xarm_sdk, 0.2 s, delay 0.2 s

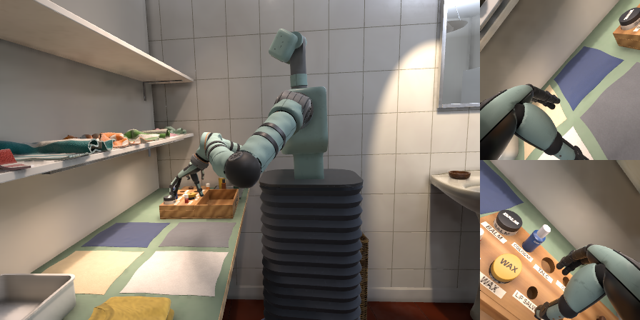R 522 -196 157, 0 0 -100, 100 4 0, 59, tips 13 3 105, 18 75 106, 3 75 106. L 398 232 183, 0 0 -100, -100 -10 0, 81, tips 13 10 103, 18 -89 104, 3 -90 105. Base. Camera 14 1196 438, 19 -97 -14, -98 -19 -4
right.set_servo_cartesian([521.5, -196.1, 157.1, 179.8, -0.3, 92.5])
right.set_gripper_position(623)
right.move_thumb(12.5, 3.5, 104.7)
right.move_index(18.2, 75.0, 105.6)
right.move_middle(3.3, 75.3, 105.7)
left.set_servo_cartesian([398.3, 231.7, 182.9, 179.9, 0.0, -84.3])
left.set_gripper_position(850)
left.move_thumb(12.8, 10.3, 103.3)
left.move_index(17.8, -89.0, 104.3)
left.move_middle(3.4, -89.5, 105.3)
base.move(0.0, 0.0, 0.0)

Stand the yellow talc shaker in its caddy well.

right.set_servo_cartesian([513.6, -271.5, 158.2, 180.1, -0.1, 88.2])
right.set_gripper_position(633)
right.move_thumb(12.7, 3.4, 104.7)
right.move_index(18.1, 75.5, 105.6)
right.move_middle(3.4, 74.9, 105.7)
left.set_servo_cartesian([398.3, 231.5, 182.9, 179.8, 0.1, -84.3])
